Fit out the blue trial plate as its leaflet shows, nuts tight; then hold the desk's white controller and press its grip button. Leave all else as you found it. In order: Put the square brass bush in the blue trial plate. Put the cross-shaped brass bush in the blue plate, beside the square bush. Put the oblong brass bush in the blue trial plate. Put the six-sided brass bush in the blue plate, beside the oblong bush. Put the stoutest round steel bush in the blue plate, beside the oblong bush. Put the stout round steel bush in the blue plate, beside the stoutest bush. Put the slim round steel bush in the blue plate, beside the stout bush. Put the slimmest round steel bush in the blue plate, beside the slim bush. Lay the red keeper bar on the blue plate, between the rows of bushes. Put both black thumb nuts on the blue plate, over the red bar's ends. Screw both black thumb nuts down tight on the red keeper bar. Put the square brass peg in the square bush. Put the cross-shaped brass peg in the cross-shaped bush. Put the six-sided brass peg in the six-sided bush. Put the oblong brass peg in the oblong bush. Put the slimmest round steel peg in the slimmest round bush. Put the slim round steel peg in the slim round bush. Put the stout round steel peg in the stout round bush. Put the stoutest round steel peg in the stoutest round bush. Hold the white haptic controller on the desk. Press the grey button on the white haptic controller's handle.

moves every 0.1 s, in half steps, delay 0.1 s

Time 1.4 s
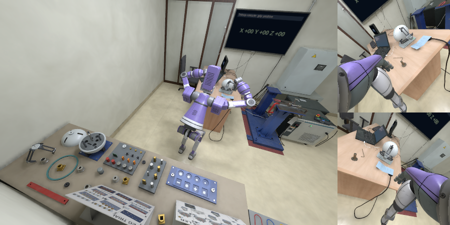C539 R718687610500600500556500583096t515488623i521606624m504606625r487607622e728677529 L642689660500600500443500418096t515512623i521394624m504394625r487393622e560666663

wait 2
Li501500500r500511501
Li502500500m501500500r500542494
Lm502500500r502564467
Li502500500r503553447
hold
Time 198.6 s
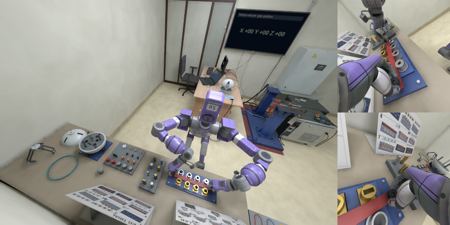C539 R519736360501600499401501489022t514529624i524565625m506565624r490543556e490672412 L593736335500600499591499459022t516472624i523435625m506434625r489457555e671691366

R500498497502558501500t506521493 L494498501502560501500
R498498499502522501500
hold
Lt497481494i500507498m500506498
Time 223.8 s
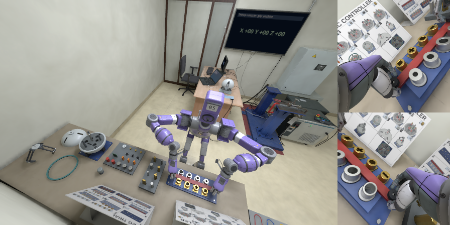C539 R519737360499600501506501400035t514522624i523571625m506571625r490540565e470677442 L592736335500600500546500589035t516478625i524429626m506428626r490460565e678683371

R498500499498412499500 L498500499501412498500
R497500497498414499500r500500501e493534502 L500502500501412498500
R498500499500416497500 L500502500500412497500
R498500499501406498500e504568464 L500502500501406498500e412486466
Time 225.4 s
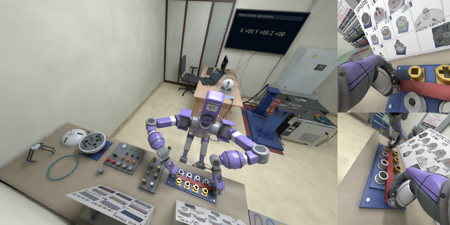C539 R519737360499600500564501423022t514528624i524565626m506565625r490540561e468688443 L592737335500600500483500599022t516471624i524435625m506434625r490460561e661670365

R500498500500596500500 L498498499500594500500t500486496i499508498m500508497r500499497
R501498498500596500500m500490496r500501497 L497498500502596501500t499485495m500508497
R500500497500600500500e511480468 L497498500502598501500t497482494i499509497m501509497r500499497
R498498499500602500500t507522493m500489496r500501498 L500500500502598501500t495484495i499507498m501508497
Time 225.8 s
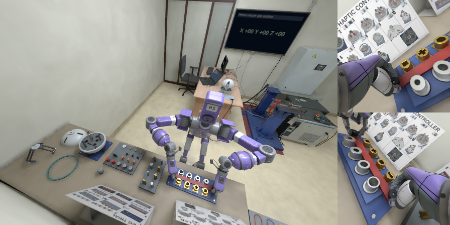C539 R519737360500600501493501400021t510529624i524564625m506565625r490541558e469685441 L592737335501600501555499584020t520471624i524436625m505435625r490459558e677676372

R498498499499596502500 L500498500500594503500t494482494i499507498m501509497r500499498
R497498497500592500500t511522493r500501499 L500498500499588502500t493481493i499508497m500510496
R497498497500590500500e537486427 L501498498499586502500t491480493i499507498m500511496r500499499
R501498498500588500500 L504498495500584500500t490482494i499505499r500499499
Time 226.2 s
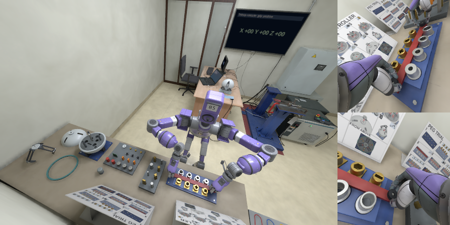C539 R518737360501600500441500419019t508529624i524564625m506563625r490542557e475683429 L592737336501600500590499543015t523468623i524440624m506435625r490458556e682680374

R504498498502592501500t515522493i497489496m499492497r500501499e552484421 L502498494502568501500t488483494i499503500e486536486
R505500497502596501500e563464425 L502498491500536503500t486484494m500511496e489524488
R505498497502580501500t518521493i497488496m500495498e557452444 Le495510496
R506498492500544500500 L502498491500502500500t493483494i499506498m500511496
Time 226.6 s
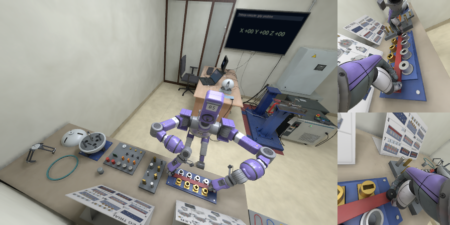C539 R518737361499600500405499469014t506533622i523564625m506559624r490543556e485677415 L592737337499600500599501513012t525465623i523441624m506437625r490457555e681685373

hold
R506496489t519518494i498487496
hold
Rt510509498i499493498m500499499 Lt493486495i499504498m500509496r500500501
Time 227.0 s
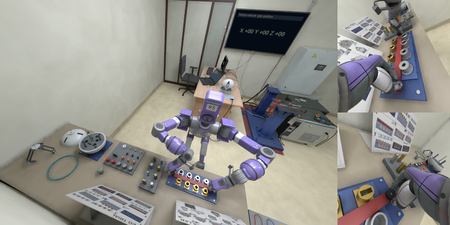C539 R518737361499600500403499475013t506533622i523564625m506559623r490543556e486676414 L591737336499600500599501513011t526465623i523442624m506437625r490457555e681685372

R506498489498502499500t499500500i500499500m500499500e508486496 Lt491497498i500496500m500501498r500502504
Rt500499500i500501500m500501500e508484496 L504498493500502497500t491510501i501488501m500493500r500501505
Rt502498500i500502500m500502500 Lt491514501i501485501m500490500r500503507
R506488492t503498500i500502500m500502500e506486499 L504486493t489516501i501487501m500490500r500502507
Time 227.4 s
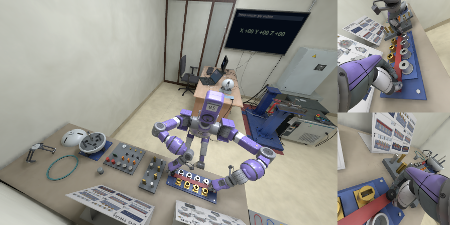C539 R518736360499600500403499476018t503531622i523566625m506562624r490543556e487674414 L592736336500600499599500512026t523473624i524432625m506431625r490459561e681685372

R505468494t503498500i500503500m500502499e507472504 L501470496t489511500i500494501m500495500r500501505
R501448496t504496501i500505500m500504500r500500501e504464511 L501450498t495505500m500498500r500500503
R497436503503496497500t507494501m500506500r500499505e497466519 L504438501500498500500t499505500i500494500m500494500
R485446511501488498500t507494501i500502500r500497506e486476530 L514438499500490500500
